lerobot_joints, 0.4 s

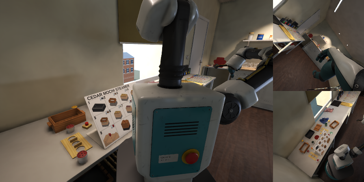R joints -9 118 70 -119 33 -130, 512 -707 1215, 29 -53 -80, 69 -46 56, 37, tips 15 21 124, 24 72 125, 6 74 125, -10 40 66, -22 39 59. Torso joints 328. Base. Camera -311 130 1399, 93 -12 -34, -13 -99 1
{"j1.pos": -8.9, "j2.pos": 118.4, "j3.pos": 69.6, "j4.pos": -119.4, "j5.pos": 33.0, "j6.pos": -129.6, "grip.pos": 38, "thumb_x.pos": 15.3, "thumb_y.pos": 21.1, "thumb_z.pos": 123.8, "index_x.pos": 23.8, "index_y.pos": 72.3, "index_z.pos": 124.9, "middle_x.pos": 6.0, "middle_y.pos": 73.7, "middle_z.pos": 124.6, "ring_x.pos": -9.7, "ring_y.pos": 39.8, "ring_z.pos": 65.6, "little_x.pos": -21.6, "little_y.pos": 39.0, "little_z.pos": 59.2, "t1.pos": 327.7, "forward.pos": 0.0, "left.pos": 0.0, "turn_left.pos": 0.0}

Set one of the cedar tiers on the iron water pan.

{"j1.pos": -9.0, "j2.pos": 118.1, "j3.pos": 69.2, "j4.pos": -119.2, "j5.pos": 32.7, "j6.pos": -130.0, "grip.pos": 42, "thumb_x.pos": 15.3, "thumb_y.pos": 19.1, "thumb_z.pos": 124.8, "index_x.pos": 23.8, "index_y.pos": 74.9, "index_z.pos": 125.4, "middle_x.pos": 6.0, "middle_y.pos": 74.7, "middle_z.pos": 125.6, "ring_x.pos": -9.7, "ring_y.pos": 40.8, "ring_z.pos": 66.0, "little_x.pos": -21.6, "little_y.pos": 39.0, "little_z.pos": 60.1, "t1.pos": 327.7, "forward.pos": -15.3, "left.pos": -22.3, "turn_left.pos": 4.9}
